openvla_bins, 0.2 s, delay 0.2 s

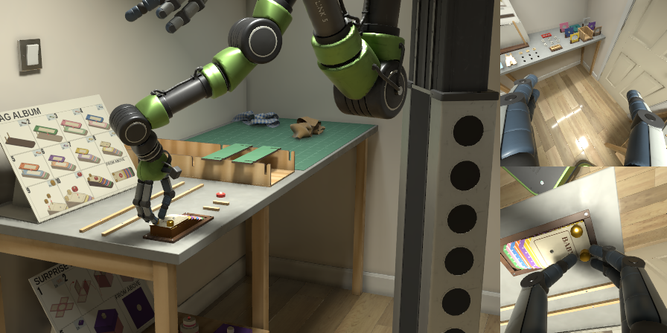R -220 113 1617, 0 97 23, -59 19 -78, 18, tips 0 -18 145, 12 16 147, -12 17 146. L -140 -216 984, -73 64 -23, -47 -22 85, 126, tips 0 75 145, 12 -74 147, -12 -74 147. Base. Camera 547, 0 -97 -24

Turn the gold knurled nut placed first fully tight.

128 128 128 128 128 128 37 128 128 128 128 128 128 128 128 128 128 128 128 128 128 128 255 128 128 128 128 128 128 128 128 128 128 128 128
